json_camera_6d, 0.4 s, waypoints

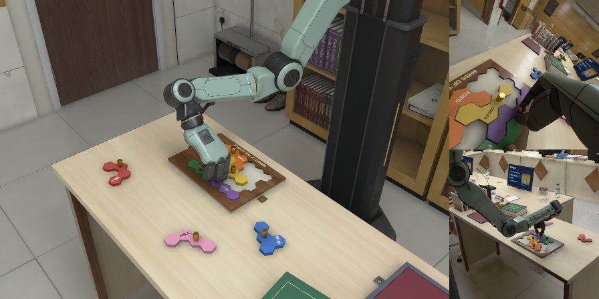R -23 79 1388, 4 80 60, 62 45 -64, 3, tips 20 39 149, 22 69 151, 8 54 76, -14 52 67. Camera 940, -1 -80 -60
{"arm": {"position": [-0.023, 0.079, 1.388], "rotation": [0.781, -0.397, 0.482, 0.624, 0.450, -0.639], "gripper": 0.003, "thumb": [0.020, 0.039, 0.149], "index": [0.022, 0.069, 0.151], "middle": [0.008, 0.054, 0.076], "ring": [-0.014, 0.052, 0.067]}}

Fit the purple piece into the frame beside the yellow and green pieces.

{"arm": {"position": [-0.023, 0.077, 1.387], "rotation": [0.781, -0.397, 0.482, 0.624, 0.450, -0.639], "gripper": 0.006, "thumb": [0.020, 0.037, 0.149], "index": [0.022, 0.070, 0.151], "middle": [0.008, 0.054, 0.076], "ring": [-0.014, 0.050, 0.068]}}
